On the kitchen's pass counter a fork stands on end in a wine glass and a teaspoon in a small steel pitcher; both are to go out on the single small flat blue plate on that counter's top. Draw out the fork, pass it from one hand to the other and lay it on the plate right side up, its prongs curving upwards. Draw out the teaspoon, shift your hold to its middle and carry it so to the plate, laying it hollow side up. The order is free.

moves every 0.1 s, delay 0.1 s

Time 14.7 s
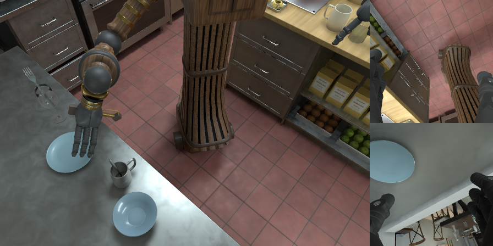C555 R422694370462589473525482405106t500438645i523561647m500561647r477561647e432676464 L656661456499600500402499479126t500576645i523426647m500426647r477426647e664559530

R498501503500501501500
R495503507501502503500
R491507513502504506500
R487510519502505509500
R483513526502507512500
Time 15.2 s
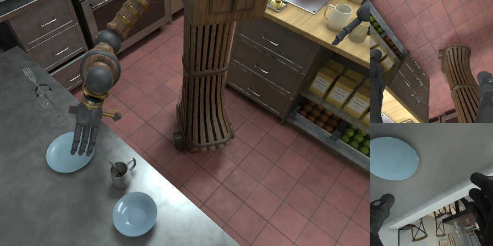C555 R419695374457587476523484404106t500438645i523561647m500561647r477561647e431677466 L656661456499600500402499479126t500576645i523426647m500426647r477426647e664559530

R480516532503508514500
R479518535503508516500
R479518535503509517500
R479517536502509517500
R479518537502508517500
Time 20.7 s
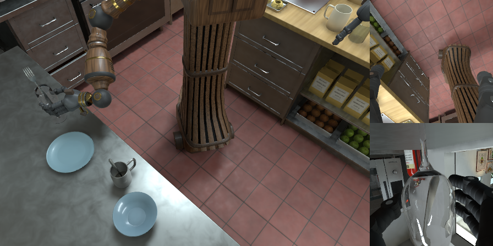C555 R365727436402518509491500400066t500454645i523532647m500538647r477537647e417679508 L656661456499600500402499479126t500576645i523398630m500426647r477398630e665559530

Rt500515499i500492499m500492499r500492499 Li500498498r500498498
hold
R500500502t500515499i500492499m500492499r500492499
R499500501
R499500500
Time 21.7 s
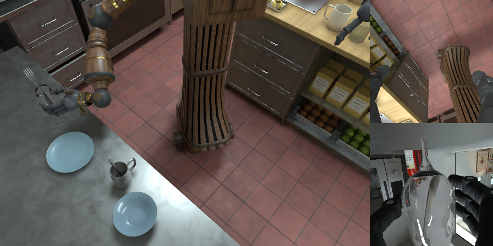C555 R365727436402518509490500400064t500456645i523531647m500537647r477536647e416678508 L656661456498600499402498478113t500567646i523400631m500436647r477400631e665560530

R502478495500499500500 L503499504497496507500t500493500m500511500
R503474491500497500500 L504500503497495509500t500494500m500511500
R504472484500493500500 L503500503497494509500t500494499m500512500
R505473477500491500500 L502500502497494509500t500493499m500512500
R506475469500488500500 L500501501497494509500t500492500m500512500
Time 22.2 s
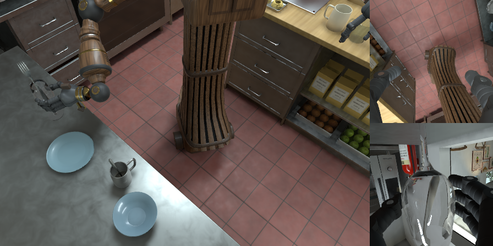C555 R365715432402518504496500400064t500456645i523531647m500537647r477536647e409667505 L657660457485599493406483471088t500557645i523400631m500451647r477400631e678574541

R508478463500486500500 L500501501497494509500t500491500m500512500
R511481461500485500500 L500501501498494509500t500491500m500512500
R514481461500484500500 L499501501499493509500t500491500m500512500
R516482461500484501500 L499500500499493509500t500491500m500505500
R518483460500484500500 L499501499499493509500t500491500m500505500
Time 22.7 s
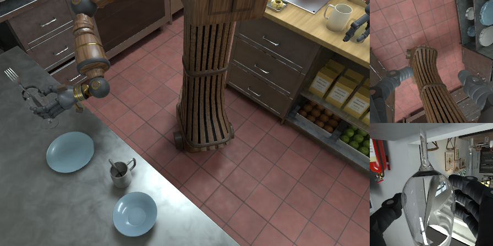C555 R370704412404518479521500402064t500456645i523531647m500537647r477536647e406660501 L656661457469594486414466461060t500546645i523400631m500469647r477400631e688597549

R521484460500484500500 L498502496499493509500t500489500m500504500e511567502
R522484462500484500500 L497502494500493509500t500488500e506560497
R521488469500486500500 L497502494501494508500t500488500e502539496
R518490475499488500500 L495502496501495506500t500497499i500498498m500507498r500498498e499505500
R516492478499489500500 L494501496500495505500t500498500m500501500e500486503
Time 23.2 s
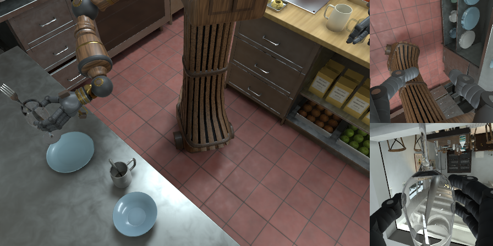C555 R381696391414518453548500412064t500456645i523531647m500537647r477536647e408662498 L655662454456588481427452451040t500533645i523400631m500475647r477400631e693626549

R519490476500488500500 L493501495500495507500t500496499m500505499e500513499
R525488471500486500500 L494501492501494509500t500489498i500500499m500511497r500500499e499547491
R531487468500485500500 L496504487501493509500t500499500i500497497m500498500r500497497e497559484
R535488468500484501500 L498506483501492508500t500499500m500495501
R535490471500484500500 L497506481501491507500i500494494r500494494
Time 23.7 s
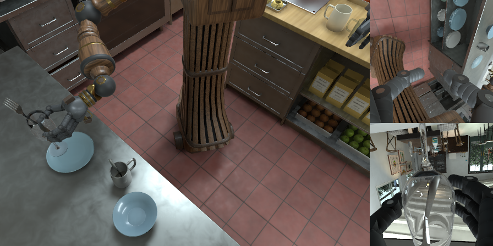C555 R394690375428518433568500426064t500456645i523531647m500537647r477536647e411667495 L651662450446581476440444443024t500525644i523402633m500483644r477402633e692639546

R534490473500484500500 L496505480501491507500i500496496r500496496
R535491475499484500500 L494504479502491507500
R537492476499484500500 L493504477502491506500i500496496r500496496
R539492477500484500500 L492505476503491507500i500496496r500496496
R541492478500485500500 L491505476504491507500i500496496r500496496
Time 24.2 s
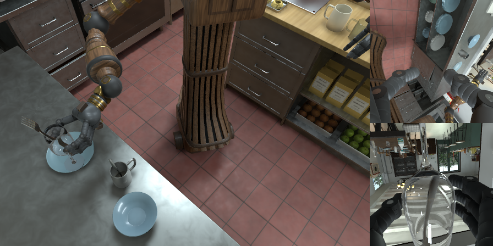C555 R414685360450517415586500449064t500456645i523531647m500537647r477536647e417676491 L648665438441574469458439433033t500527644i523402633m500476646r477402633e685662532

R541493481500485500500 L487504476504492507500
R541494484500484500500 L484502477504493507500
R541495485500484500500 L481501475504494507500
R541496486500485500500 L480501474505494507500i500494494r500494494
R543496487499485500500 L478500476505494507500
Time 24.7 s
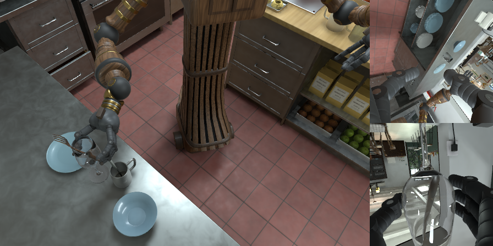C555 R437682349476518404597500476064t500456645i523531647m500537647r477536647e426684486 L641667425435568467477441423033t500527644i523402633m500475646r477402633e673677514

R545496489499484500500 L478499478505495506500
R546496492500484500500 L477498481505496506500i500496496r500496496
R545497494500484500500 L476496482506496506500
R546498496500484500500 L476495483506496505500
R546500497500484500500 L477495482505496505500
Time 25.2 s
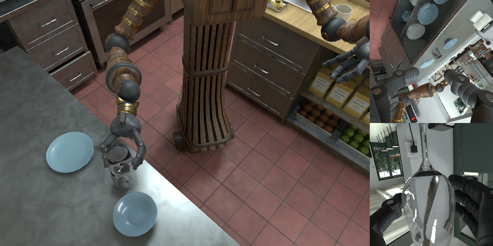C555 R462681343504517402600500504064t500456645i523531647m500537647r477536647e437691480 L628666413430564468491448415033t500527644i523401633m500475646r477401633e658684497

R546501499500484500500 L479495480506496505500
R546500501500484500500 L483494479506496505500i500496496r500496496
R546501504500484500500 L487494477506495506500
R545501506500484500500 L490495475507494506500
R545503508500484500500 L492495474507494505500
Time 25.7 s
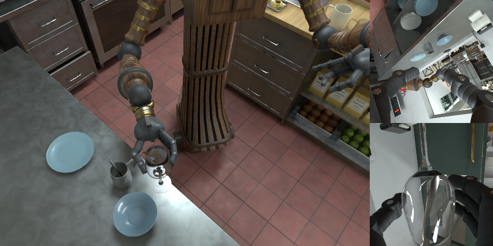C555 R488681342533517407594500533064t500456645i523531647m500537647r477536647e449697476 L617664401426560470502458409033t500527644i523402633m500475646r477402633e645683483

R545503509500484500500 L492495473508494505500i500496496r500496496
R544504511500484500500 L491495473508494506500
R544505513500484500500 L489495473508494505500
R543506515500484501500 L487495475509494504500
R542505517500484501500 L484494476509495504500i500494494r500494494
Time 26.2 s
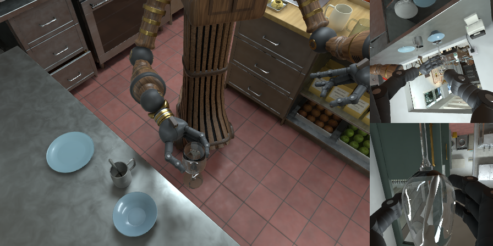C555 R513684347558517421581499559064t500456645i523531647m500537647r477536647e461701473 L612661386423557471516473405033t500527644i523402633m500475646r477402633e637676472

R541506519500484500500 L482495477509496504500
R540507521500484500500 L480495477510496503500i500496496
R539509522500483500500 L477495479510496503500i500496496r500496496
R538509524500483500500 L475495481510496502500
R535508526500484500500 L473495485511497501500i500496496
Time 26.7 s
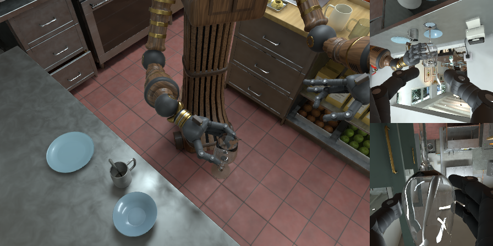C555 R536688357579517441560500580064t500456645i523531647m500537647r477536647e473704472 L601659373421557476524493403033t500527644i523402633m500475646r477401632e628665461

R533508526500485500500 L472495486511497501500
R530509522500487500500 L472496487510498500500
R524507517500489500500 L472497489510498499500r500496496
R516505512500492500500 L471497492510498498500i500496496
R509503509500495500500 L470497494510499498500
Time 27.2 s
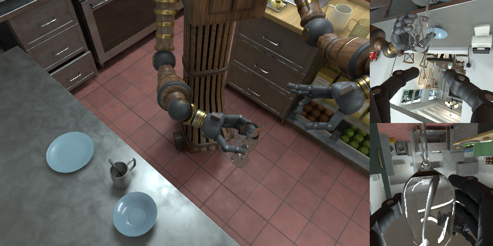C555 R553693370592517463537500593064t500456645i523531647m500537647r477536647e483706473 L585657366422560485528513405033t500527644i523402633m500475646r477402633e618653454

R503501505 L473497497508499498500
R500499503500499500500 L478497499506499498500r500496496
R499499501 L484498500504500499500i500496496
L490499500503500499500
hold
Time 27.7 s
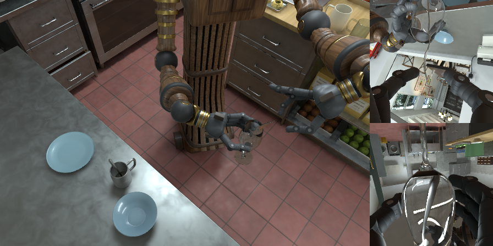C555 R556694372593517468532500595064t500456645i523531647m500537647r477536647e485706472 L572656364424565493530525408033t500527644i523402633m500475646r477402633e610644450

Lr500496496
Li500496496r500494494
hold
hold
R500499501 Lr500496496
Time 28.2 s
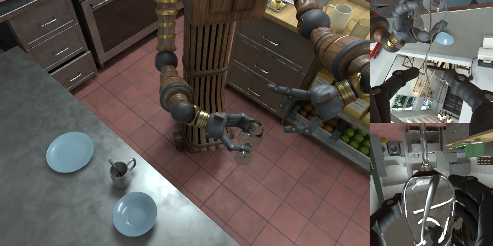C555 R556694372593517468533500595064t500456645i523531647m500537647r477536647e485706472 L571656364424565494531526409033t500527644i523403634m500475646r477401633e610643450

R500498502 L500499501
R500498503 Li500496496
hold
L498499500
R499499500 Lr500496496
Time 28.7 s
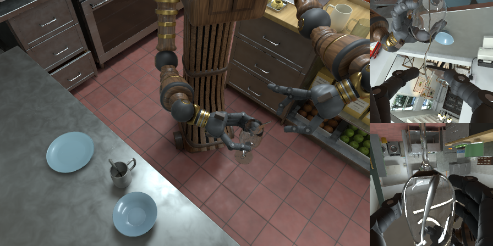C555 R556694373593517468533500595064t500456645i523531647m500537647r477536647e485706473 L572656364424565494531526408033t500527644i523403634m500475646r477402633e610642450

Li500496497
L499500501i500495495m500502500
L497500502501500499500t500495499i500496496m500508498r500497497
R501499501 L493502502502500497500t500499500i500496496m500502500r500496496
L488504501503500496500t500494499i500497498m500509498r500497498
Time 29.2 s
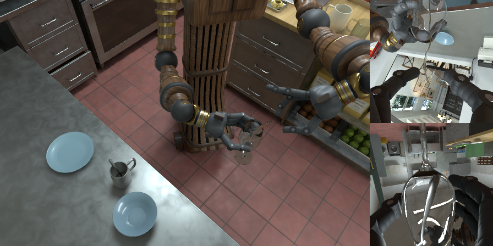C555 R556694373593517468533500595064t500456645i523531647m500537647r477536647e485706473 L571656364425566494531527409031t500526644i523402633m500477646r477402633e609642450

L484507501503500496500t500500501i500496496m500497501r500496496
L483509501503500497500
L485511502502500498500i500497497r500497497
L489511502
L492511502
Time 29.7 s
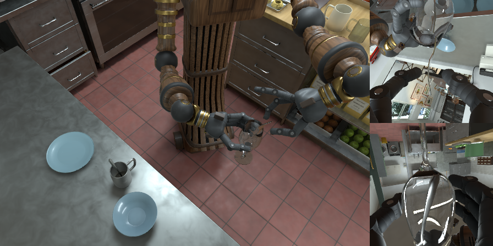C555 R556694373593517468533500595064t500456645i523531647m500537647r477536647e485706473 L563661364429570498532529410028t500524645i523399630m500478646r477399630e604641449

L493508503
L496503502
L499501501
R501499500
hold
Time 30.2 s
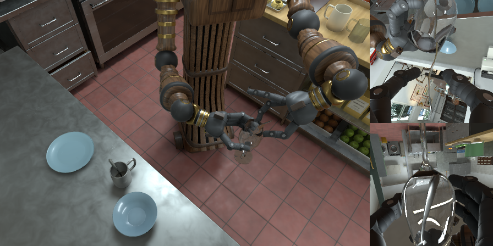C555 R556694373593517468533500595064t500456645i523531647m500537647r477536647e485706473 L559664365429570497532529410030t500525645i523398629m500477646r477398629e602644450

L501500500t500496500m500503500
Lt500495500m500504500
Lt500495500m500504500
Lt500495500m500504500
Lt500495500m500504500
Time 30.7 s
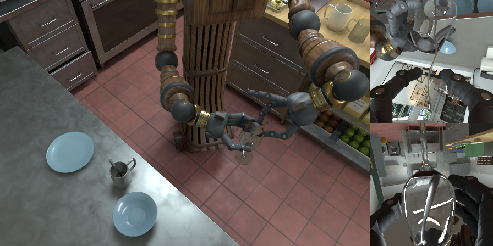C555 R556694373593517468532500595064t500456645i523531647m500537647r477536647e485706473 L560665365429570497532529410023t500521645i523398629m500480646r477398629e602644450

Lt500495500m500504500
Lt500495500m500505500
Lt500495500m500504500
R498499501 Lt500495500m500505500
Lt500495500m500505500
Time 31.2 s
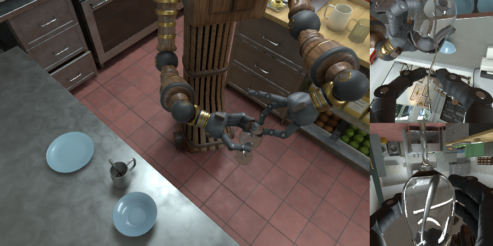C555 R556694372593517468532500595064t500456645i523531647m500537647r477536647e485706472 L560665364429570497532529410011t500515645i523398629m500486646r477398629e602644450

L499499502t500495500m500505500
R500498501 Lt500495500m500505500
R500499500 L499499500t500497499m500504499
Lt500489495i500504503m500517492r500504503
L499500500t500482490i500506505m500528483r500506505
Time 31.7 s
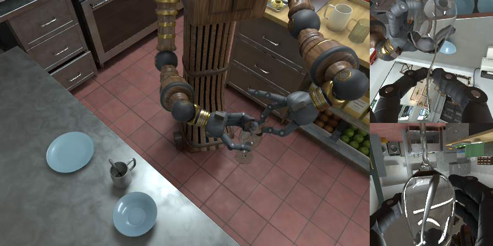C555 R556694373593517468533500595064t500456645i523531647m500537647r477536647e485706473 L560665365429570498532529410002t500510646i523398629m500490647r477398629e602644450

Lt500479487i500506505m500532479r500506505
Lt500478488i500506505m500532480r500506505
Li500506505m500532480r500506505
L502499501t500480489i500507505r500507505
Li500507504r500507504
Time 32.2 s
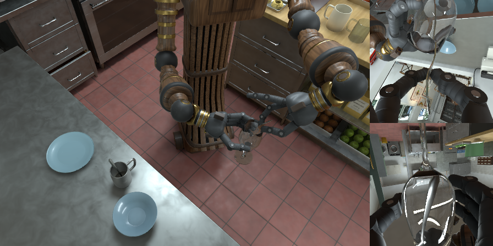C555 R556694373593517468533500595064t500456645i523531647m500537647r477536647e485706473 L560665365429570498532529410000t500508644i523405636m500492646r477405636e602644450

Li500507504r500507504
Li500507504r500507504
R499498502 Li500507504r500507504
L499498502i500507504r500507504
R501500500 L500499501i500507503r500506503
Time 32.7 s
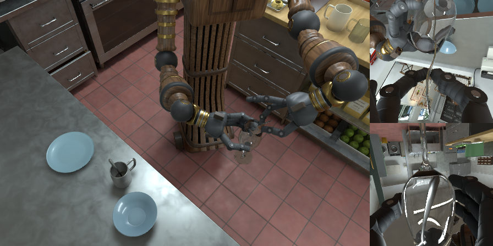C555 R556694373593517468533500595064t500456645i523531647m500537647r477536647e484706473 L560665365429570498532529410000t500508644i523416642m500492646r477416642e602644450

R502500499 L501500500
hold
hold
L500499501
hold
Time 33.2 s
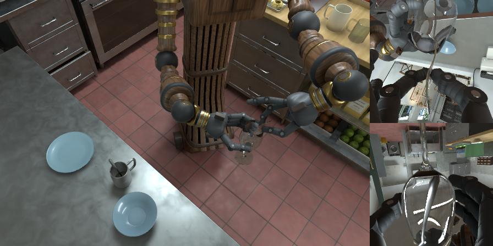C555 R556694372593517468532500595064t500456645i523531647m500537647r477536647e485706472 L560665365429570497532529410000t500508644i523423645m500492646r477421645e602644450

L499499501
hold
R500501500 L499498500
R500502501 L500495500
R500504502 L500490501
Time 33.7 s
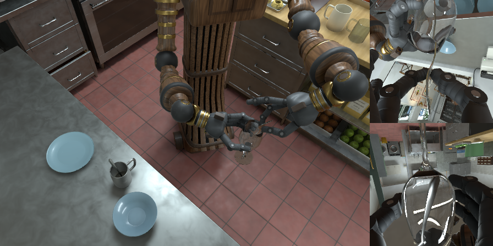C555 R556694372593517468533500595064t500456645i523531647m500537647r477536647e485706473 L560665364429570498532529410000t500508644i523423645m500492646r477421645e602644450

R499507502 L500484501
R499510501 L500476500
R499513500 L500471498
R499514499 L500470498
R499513500 L500470499
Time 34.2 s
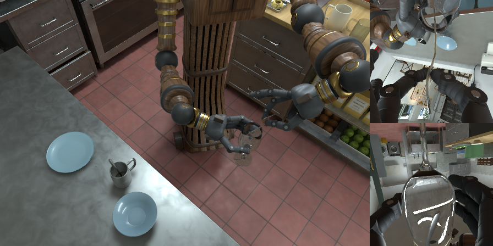C555 R556699373593517468533500595064t500456645i523531647m500537647r477536647e485706474 L560655364429570497532529410000t500508644i523423645m500492646r477421645e603636449

R498510499500501500500 L501474500
R496506497500502500500 L501480500
R490500492500504500500 L501489500
R485495487500506500500 L501495500
R479490481500509500500 L500500501500501500500
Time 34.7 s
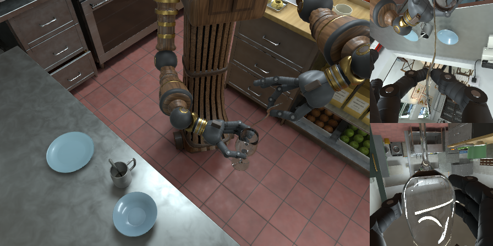C555 R554704371592517465536500593064t500456645i523531647m500537647r477536647e484707474 L561644364429571498532529410000t500508644i523423645m500492646r477421645e603625448

R473486478500512500500 L499502502499502500500
R468483476500513500500 L499503503497503500500
R467483476500513500500 L499505503497505500500
R467484475500514500500 L501508503496506501500
R466486475500514500500 L502509503495507501500
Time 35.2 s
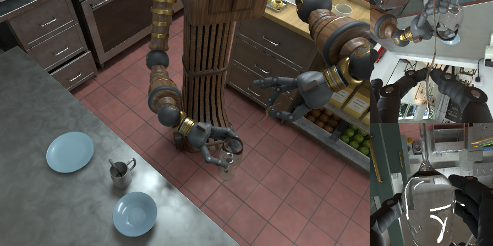C555 R538697358583517447554500584064t500456645i523531647m500537647r477536647e475704472 L560645364429570499528527408000t500508644i523423645m500492646r477421645e603625448

R464486477500514500500 L501512503495507501500
R462486479500515500500 L499510503495507501500
R460487482500515500500i500491497 L498511505495508501500
R459487484499514500500 L498511506494509501500
R458489485499514500500 L498513505494510501500
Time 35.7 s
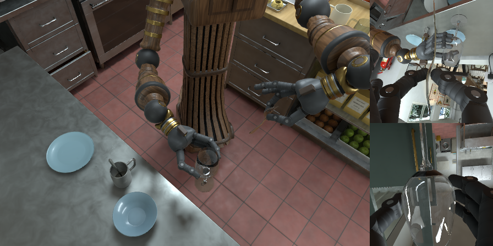C555 R518690345566517427575499567064t500456645i523531647m500537647r477536647e465701470 L560651365428569502514518403000t500508644i523423645m500492646r477421645e603630448

R458490485500515500500 L499514505493510502500m500533479r500501500
R458490487500515500500 L499515505492511502500
R457490489500515500500 L499518506491511503500
R456491492500515500500 L499518507490512503500
R456491494500515500500 L499519508490512503500
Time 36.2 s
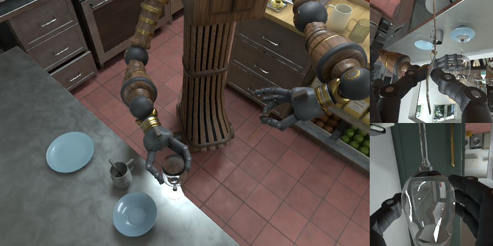C555 R494685337544518412590499544064t500456645i523530646m500537647r477535647e454697470 L560660368426567507494504400000t500508644i523423645m500492646r477422645e603636449

R456492495500515500500 L499518507490512503500
R454494496500515500500 L498520506490512503500
R454496498500515500500 L498520505490511504500
R455496500500515500500 L498520506490511504500
R455495503499516500500t500515498i500492499 L499519507490511504500
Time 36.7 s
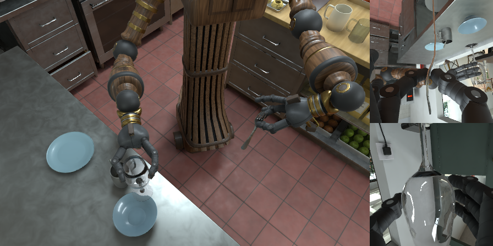C555 R469681334518518403598500518064t500456645i523530646m500537647r477535647e443692473 L559671371424564512472484405000t500508644i523423645m500492646r477422645e603644450

R455496506499516500500 L500519508489511504500
R456497508500515500500 L500520508489510504500
R457499508500515500500 L500520507489510504500
R457500510500516500500 L499521507489510505500
R457501512500516500500 L499521507488510505500
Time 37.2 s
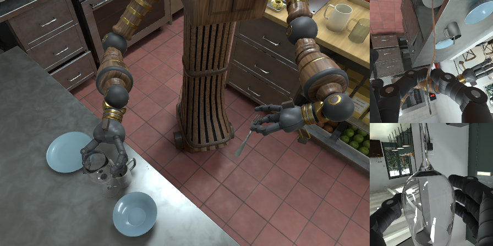C555 R444680337490517402600500490064t500456645i523531646m500537647r477536647e433687477 L558682375422560515456463418000t500508644i523423645m500492646r477422645e603652452

R458501515500515500500 L499521508488509505500
R459501518500515500500 L499520508488509504500
R458502521500516500500 L498521509488509504500
R460503522500516500500 L498520509488509505500
R462505523500516500500 L499522509488509505500
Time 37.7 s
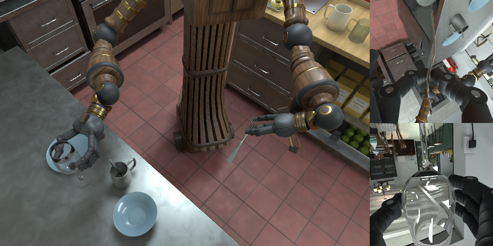C555 R419681346462518409592500462064t500456645i523531646m500537647r477536647e424681483 L557693379419556516447443438000t500508644i523423645m500492646r477422645e603661455

R465506523500515500500 L501522507487508505500
R466507524500515500500 L501523507487507505500
R466507527500515500500 L500522508487507505500
R466508531500516500500 L499521510487507504500
R468508533500516500500 L498521510486507504500
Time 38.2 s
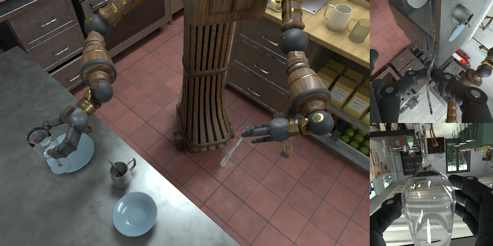C555 R399685359439517423578500438064t500456645i523531646m500537647r477536647e417674488 L557706383416552516446425462000t500508644i523423645m500492646r477422645e603669459

R470509534500516500500 L498523510486507505500
R471510534500515500500 L498523510487507505500
R473512535501515500500 L498523510487507504500
R476512537501515500500 L498523510486506504500
R478513538500516500500 L499523511486505504500
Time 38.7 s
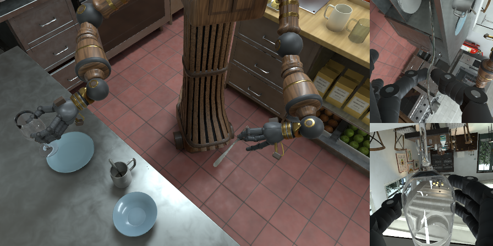C555 R383691378419517443557500418064t500456645i523531646m500537647r477536647e411667494 L556718388414549515450414489000t500508644i523423645m500492646r477422645e603677464

R479513539500516500500 L499521512486505503500
R481514540500515500500 L499518510488505502500
R483515541500515500500 L499515507491504502500
R485516540500515500500 L499511505494502502500
R487516540500515500500 L499507503496501501500
